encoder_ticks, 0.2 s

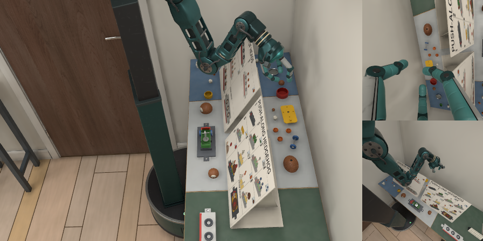R joints 40 13 140 -12 -94 -168, 372 -277 345, 23 -23 -95, -50 80 -32, 48, tips 0 -44 152, 8 4 153, -38 22 152. Torso joints 835. Base. Camera -123 -1356 1417, 7 68 -73, 97 -23 -12
2498,2194,3635,1906,975,131,48,0,-44,152,8,4,153,-38,22,152,835,0,0,2048

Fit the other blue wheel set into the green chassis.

2450,2165,3564,1856,1049,192,48,0,-44,152,8,4,153,-38,22,152,835,0,0,2048
